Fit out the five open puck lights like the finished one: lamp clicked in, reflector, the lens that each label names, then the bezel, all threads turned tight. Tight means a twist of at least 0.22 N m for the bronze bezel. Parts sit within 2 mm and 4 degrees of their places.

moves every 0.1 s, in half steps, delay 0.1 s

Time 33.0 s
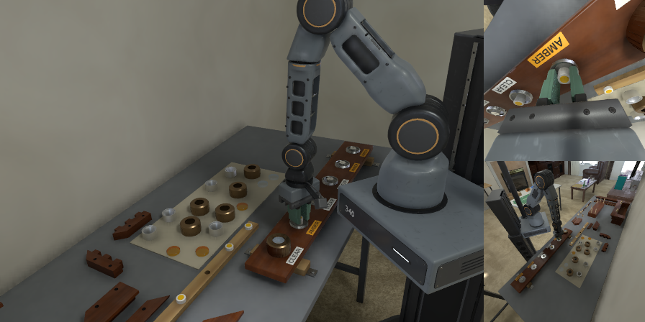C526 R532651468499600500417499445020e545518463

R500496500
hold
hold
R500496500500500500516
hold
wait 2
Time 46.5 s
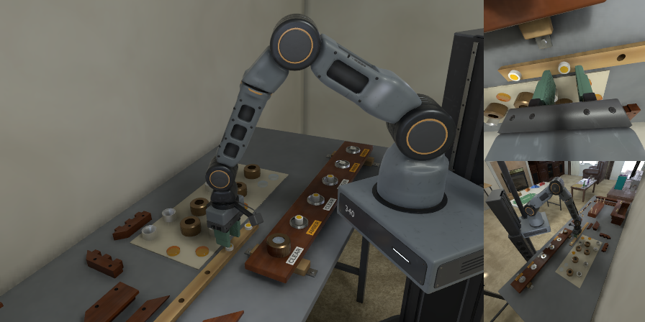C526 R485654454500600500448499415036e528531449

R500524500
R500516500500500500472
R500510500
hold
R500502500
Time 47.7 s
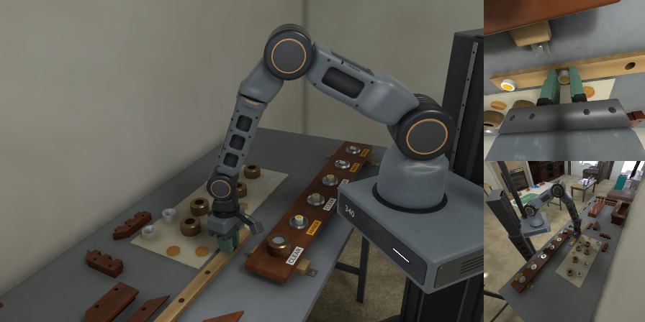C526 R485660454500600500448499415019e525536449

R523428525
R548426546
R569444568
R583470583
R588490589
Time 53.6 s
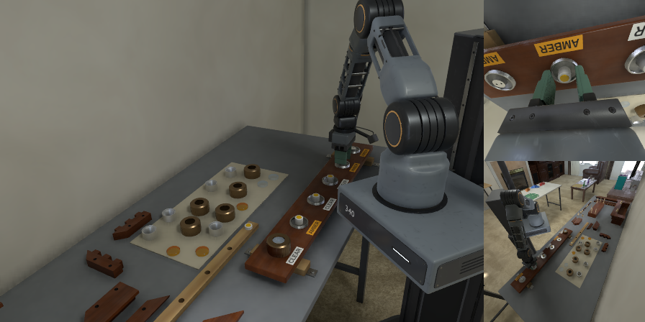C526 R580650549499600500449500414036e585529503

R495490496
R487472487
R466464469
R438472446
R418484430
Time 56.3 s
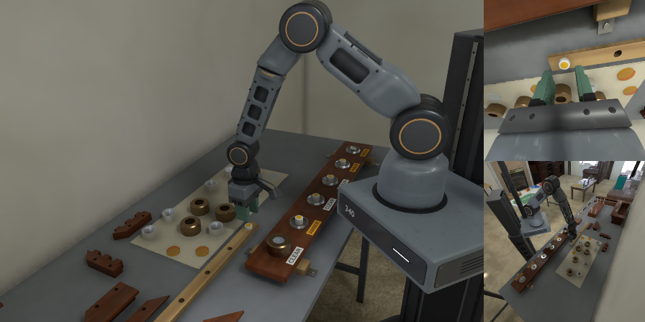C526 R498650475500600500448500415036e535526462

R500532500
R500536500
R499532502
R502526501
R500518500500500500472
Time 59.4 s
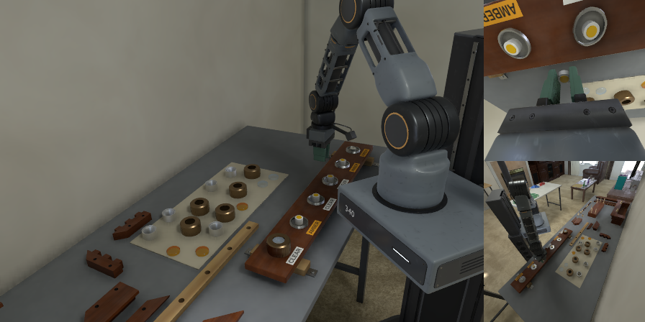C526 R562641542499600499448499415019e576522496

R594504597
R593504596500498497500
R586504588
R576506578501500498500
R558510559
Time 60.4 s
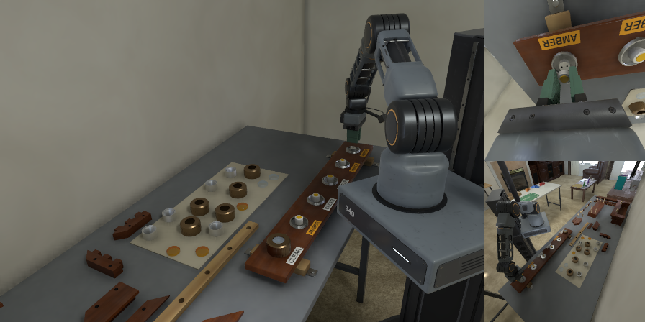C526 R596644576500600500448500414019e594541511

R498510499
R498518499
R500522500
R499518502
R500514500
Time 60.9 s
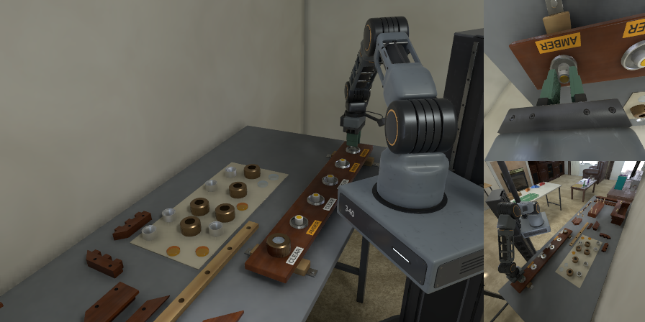C526 R596647576500600499448499414019e594543512

R500512500
R500510500
R500508500
hold
hold
R500506500
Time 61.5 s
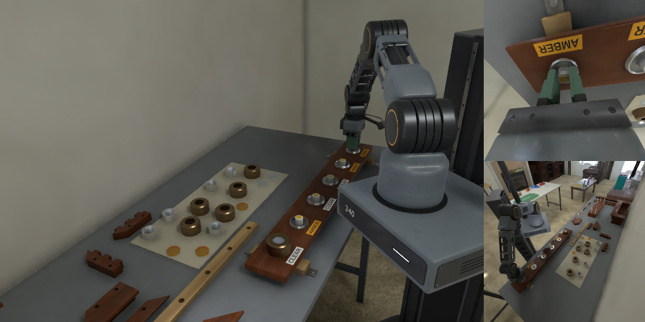C526 R596650576500600500448500414019e594545513

R500508500
R500512500
R498514499
R498518499
hold
R498518499
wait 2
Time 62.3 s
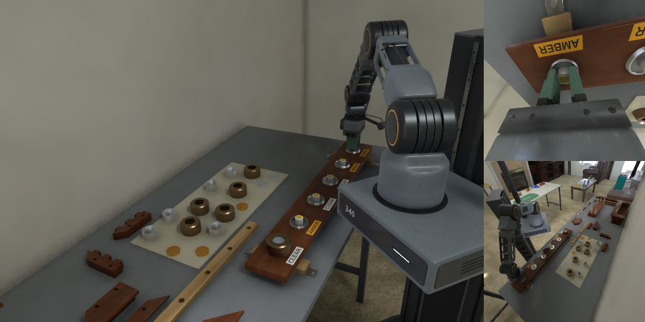C526 R596650576500600500448500414019e594545513

R498512499
R498504499
R498500499
R498496499
hold
hold
R498496499500500500517
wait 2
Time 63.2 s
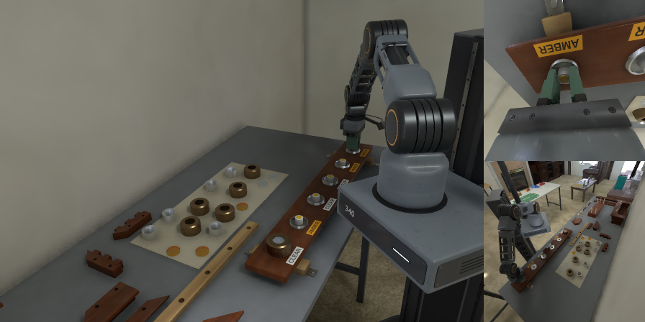C526 R596650576500600500448500414019e594545513

R500496500
hold
hold
R493490500
R481470498
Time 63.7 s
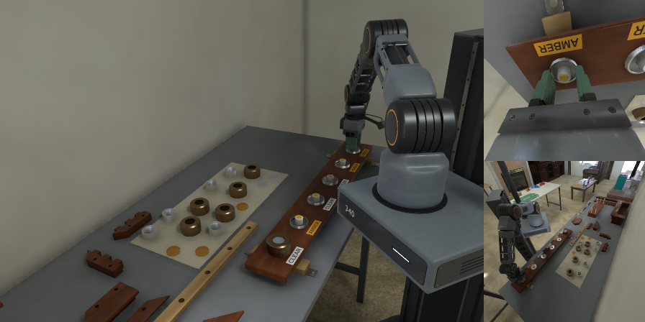C526 R596649576500600500448500414036e594545513

R452462494500500500518
R414472490
R387488487
R375496485
R371498485
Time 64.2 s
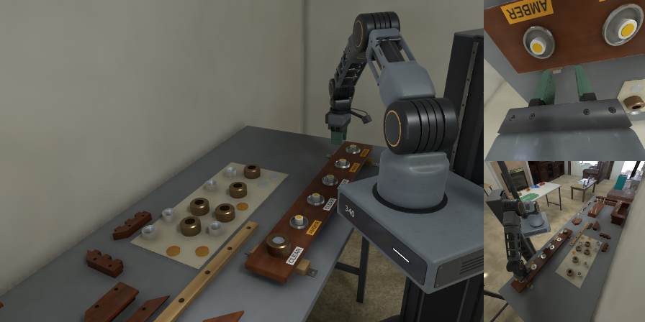C526 R579643574500600500448500414036e585539510

R370500486
R371502485
R371500485
R371498485
R371500485
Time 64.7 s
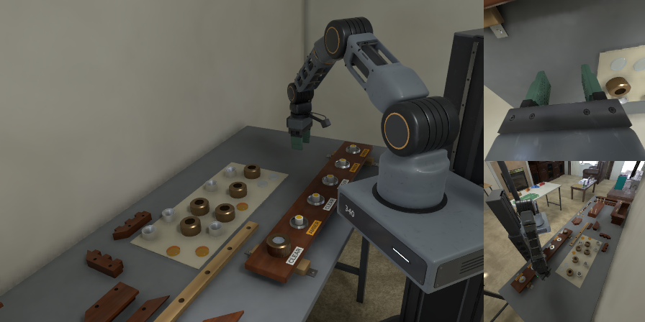C526 R544643570500600500448500414054e567542507

R371502487
R373504486
R378508485
R390516486
R416526491
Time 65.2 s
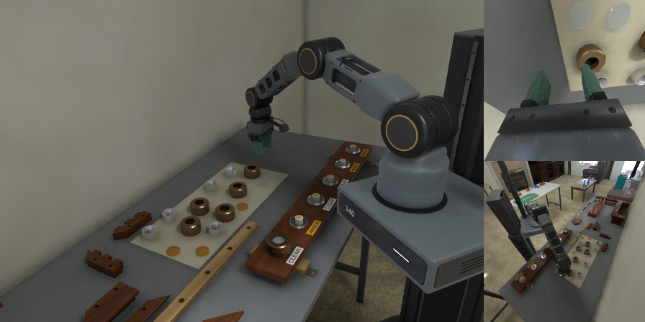C526 R509643566500600499449500414054e550554504

R448532496
R477528497
R491514498
hold
R502500501502500501500
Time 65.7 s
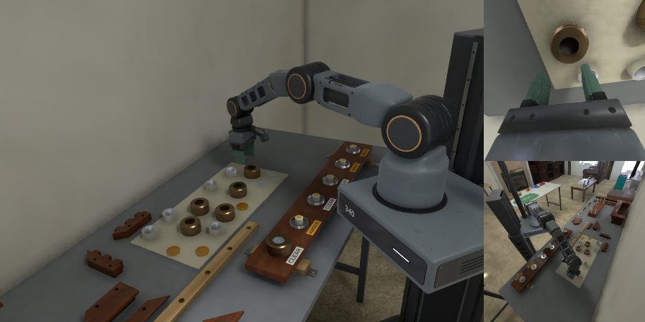C526 R496650564500600499449499414054e544568503

hold
hold
hold
B504500500
B516500500
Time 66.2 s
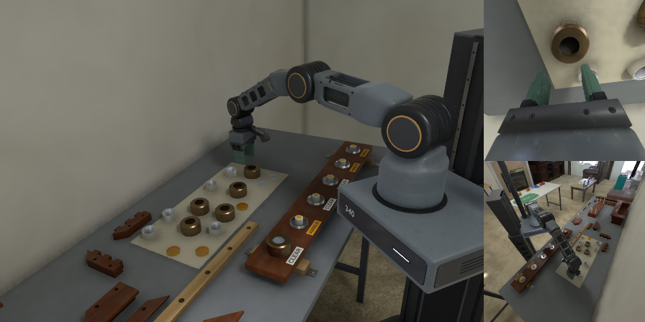C526 R496650564500600500449500414054e544567503

B530500500
B535500500
B529500500
hold
hold
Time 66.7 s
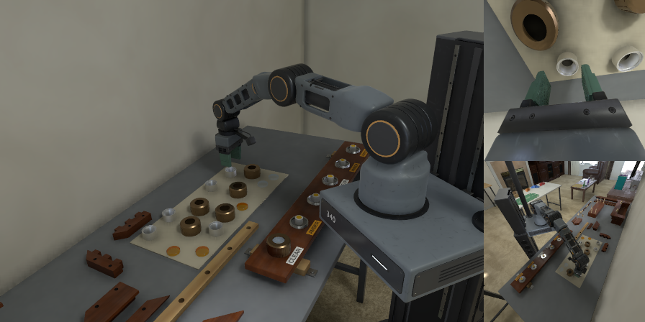C526 R483650559500600500449500414054e531567498

hold
hold
hold
hold
hold
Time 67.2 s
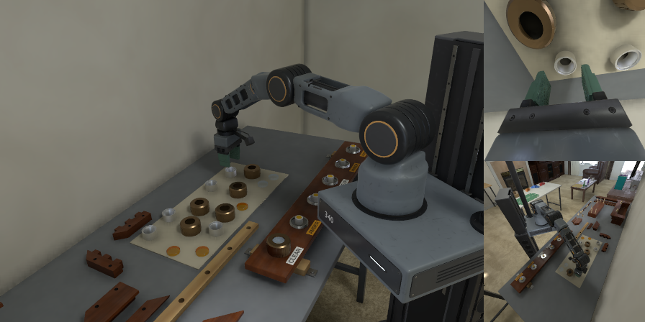C526 R483650559500600500449500414054e531567498

R498516499
R500532497
R500540497
R498534499
R501528498
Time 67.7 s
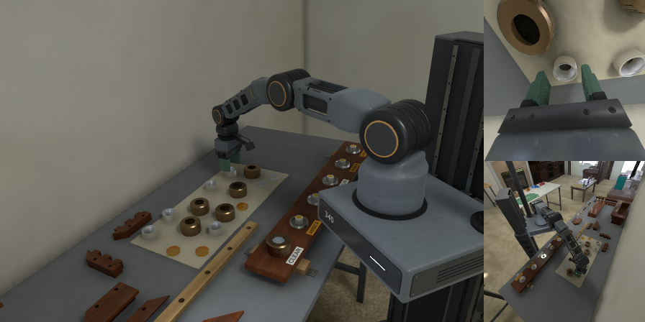C526 R483655559500600500448500414054e531571498

R501518498500500500483
R500510500
hold
hold
hold
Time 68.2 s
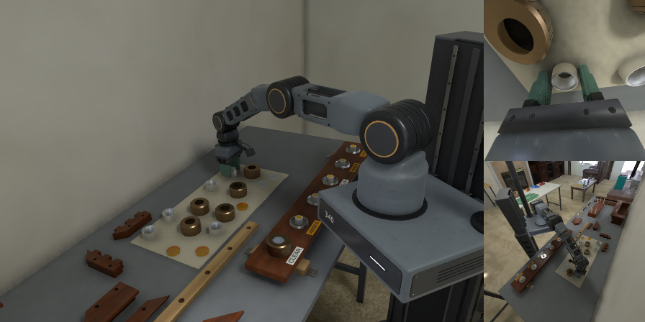C526 R483660559500600500448500414045e530575498

hold
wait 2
R502476501
R506448502
R525424504
R551420506
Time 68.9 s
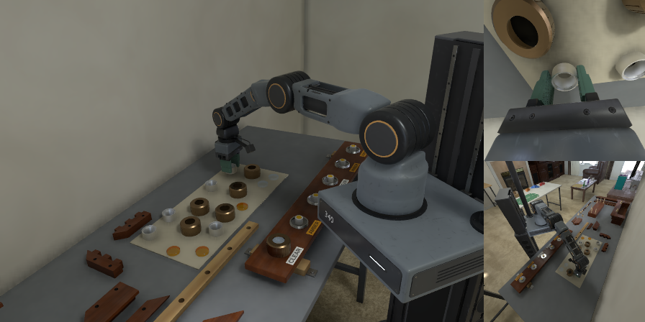C526 R484654559500600500449500414041e531570498

R582434512
R606458516
R618480517
R622492518
R622498518
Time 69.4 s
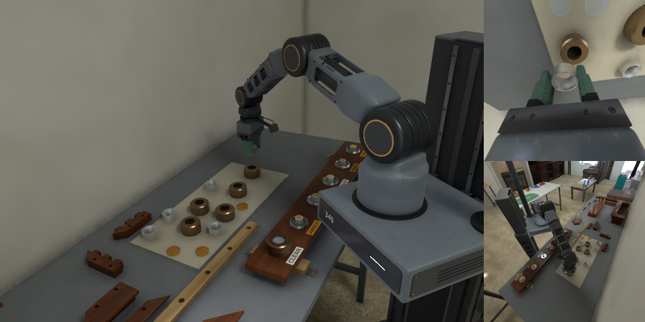C526 R507640562499600500448500414041e543547499

R622500518
R622500518
R621500517
R621500517
R621500517
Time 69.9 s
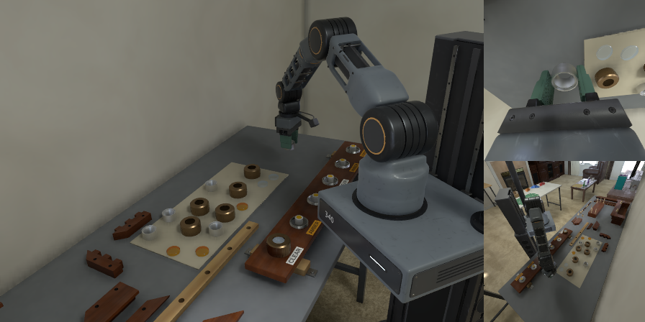C526 R540640567499600500448500414041e559540503

R622500518
R622500518
R622498518
R619500518
R609502515
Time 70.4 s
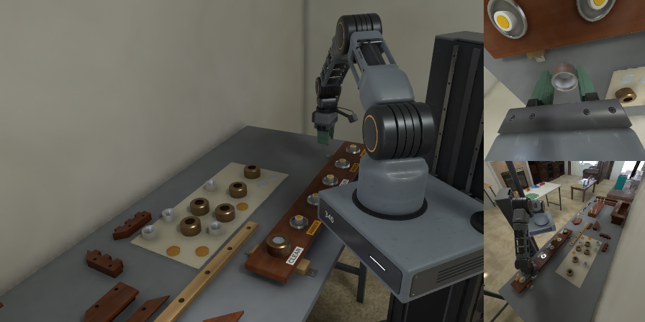C526 R573640572499600500448500414041e576539505

R593504513
R570506511500500500500
R545512507
R520508503
hold
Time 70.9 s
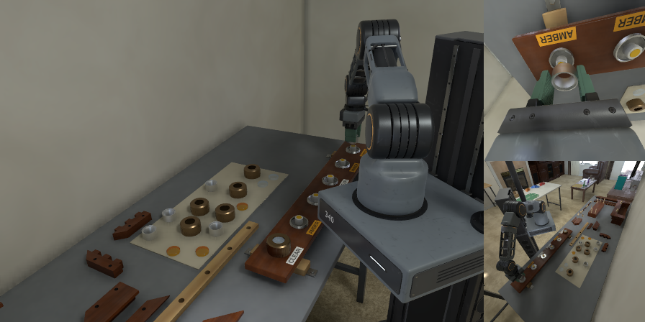C526 R596642576499600500448499414041e587544507

R500500500
R500500500
R500502500
R500512500
R500524500
R499528502
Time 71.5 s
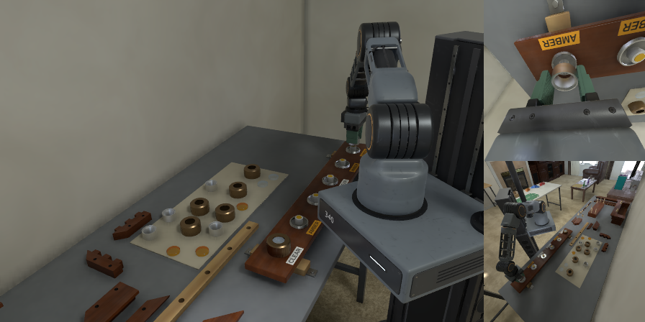C526 R596644576499600500448500414041e588545507

R499526502
R500520500
R500516500
R500512500
R500506500498500499512
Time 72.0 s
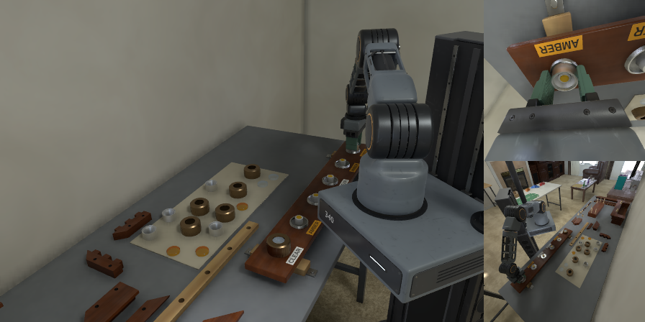C526 R596650576499600500448500414041e588549509

hold
hold
hold
R500500500
hold
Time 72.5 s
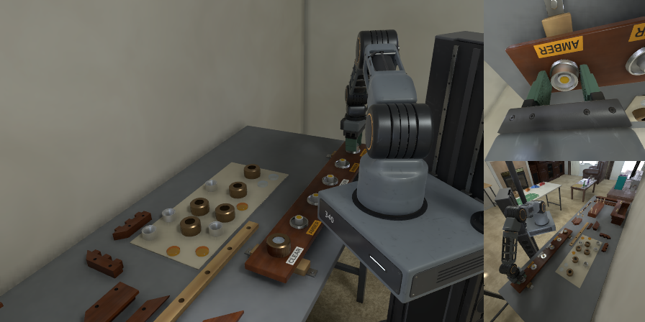C526 R596650576500600499448499414053e588550509

hold
hold
R494478498
R482458494
R447460484
R411476472
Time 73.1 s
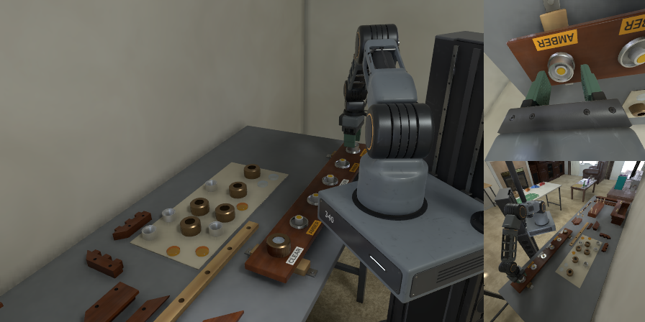C526 R593645575500600500448500414053e587547508

R390488466
R384494464
R379498463
R379500463
R379500463
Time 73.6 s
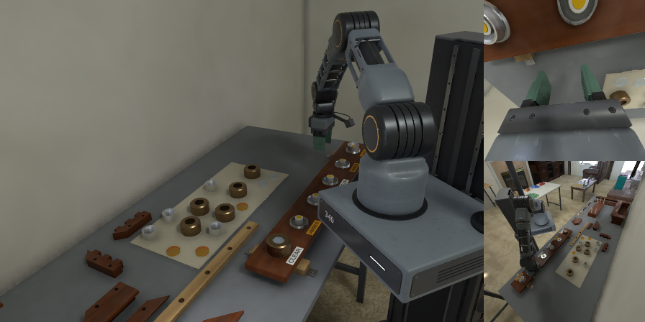C526 R563642566500600499448500414053e572537504

R381500465
R381500465
R382500463
R381500462
R379500463
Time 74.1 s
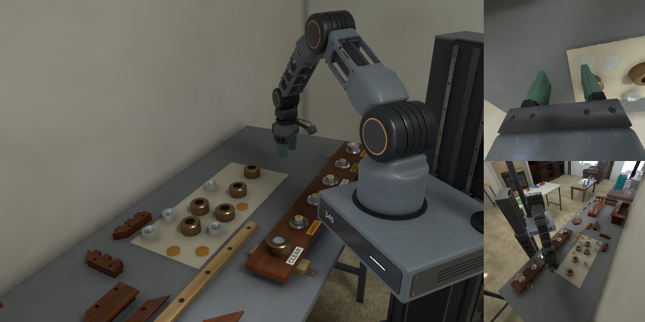C526 R530642556500600499448499414053e555536499

R381500465502498501500
R381500465
R382500463
R379500463
R381504465
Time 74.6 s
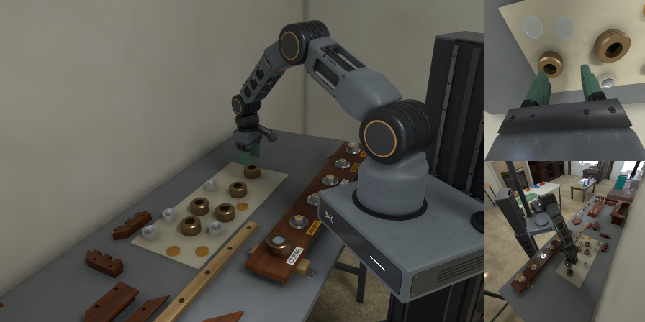C526 R498642546500600500449500414053e539540493

R384506464
R394514467
R411522472
R441528482
R467530490
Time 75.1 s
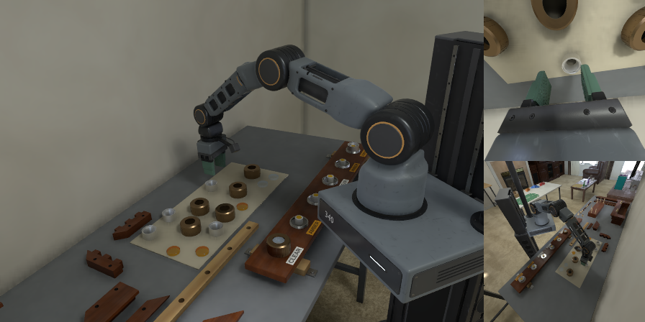C526 R470646537500600500449500414053e524553488

R487520497
hold
R502500501
hold
R500502500
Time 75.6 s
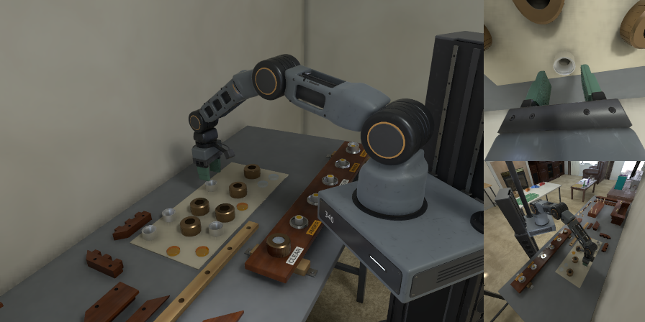C526 R467649536500600500449500414053e522558487

R500516500500502500500
R500532500
R500538500
R501536498
R500528500
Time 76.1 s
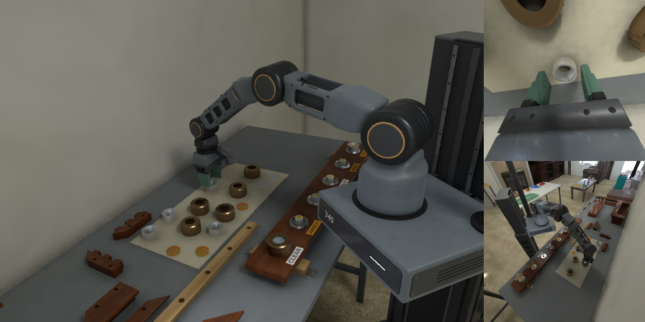C526 R467656536500600499448500414053e521562488

R500520500500500500485
R500510500
hold
R500500500
hold
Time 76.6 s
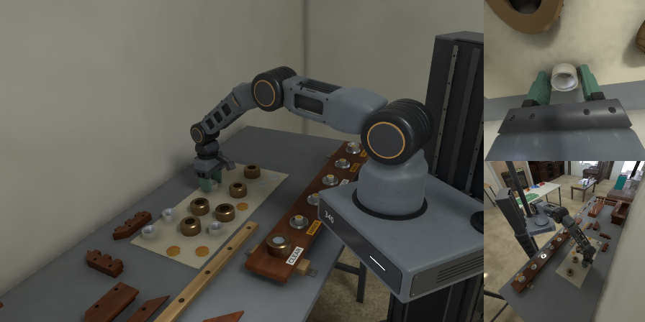C526 R467660536500600500448500414047e521566488

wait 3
R500500500500500500497
hold
hold
R503476500
R507448500
R525426504
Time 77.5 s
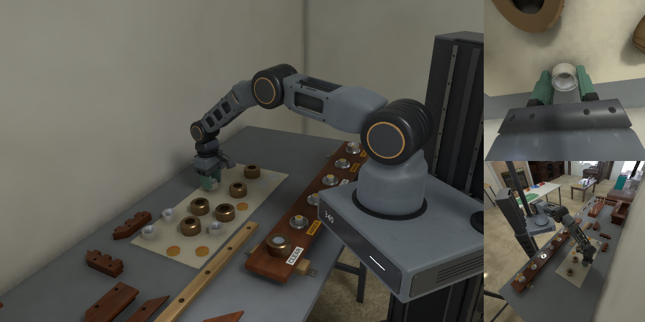C526 R468656536500600500448500414040e521564488

R551422506
R581436509
R606458513
R619480513
R623492513
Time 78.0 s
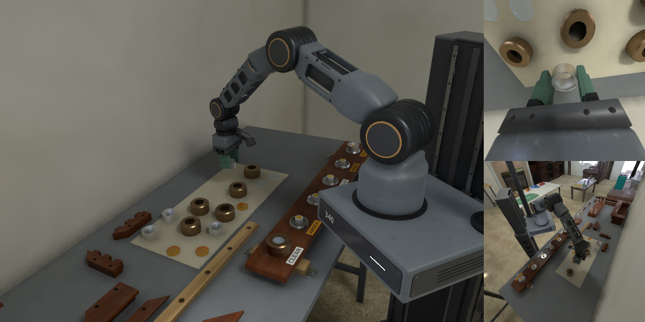C526 R487641539499600500448500414040e531542488

R623498513
R623500513
R623500513
R623500513
R623500513
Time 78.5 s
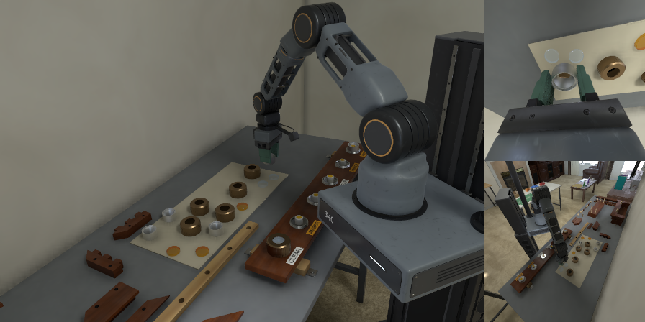C526 R521640542499600500448500414040e547530491

R623500513500498500500
R623500513
R622500512
R620500514
R619500515
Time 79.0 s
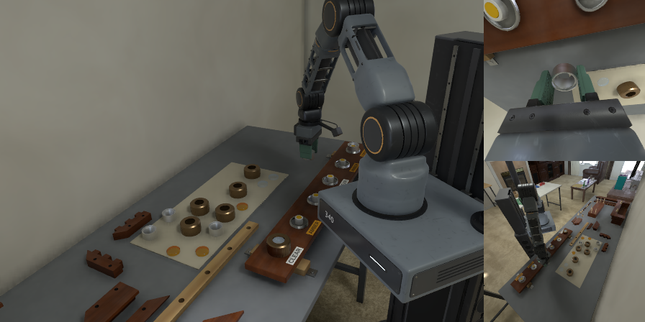C526 R554640546499600500449499414040e564525494

R610502514
R596504510
R570508508
R544512506
R520508503
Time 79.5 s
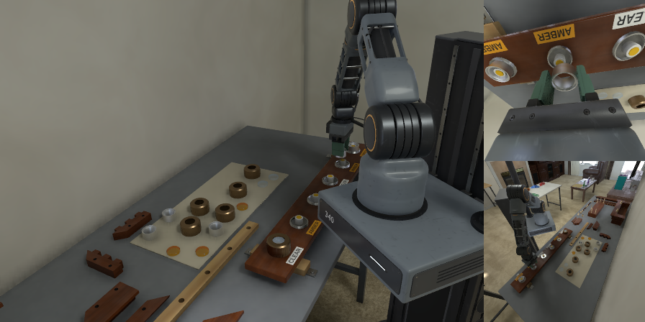C526 R579642549499600500449499414040e578526496

hold
R500500500
hold
R500502500
R500512500
R500522500
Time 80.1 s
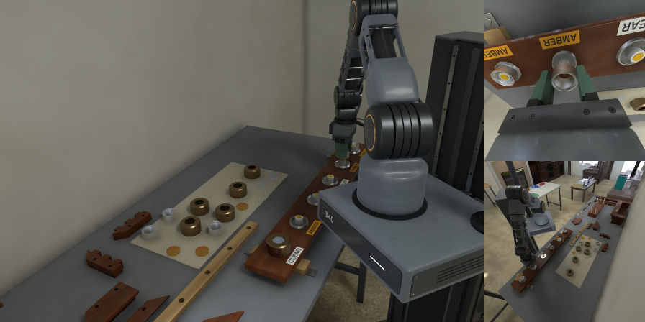C526 R580643549499600500449500414040e580527497

R499528502
R499526502
R498522499
R498516499
R500510500
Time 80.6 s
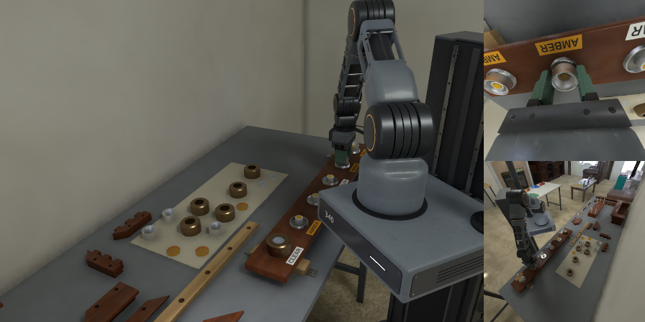C526 R580649549500600500449500414040e580531500

R500506500500500500512
hold
hold
hold
hold
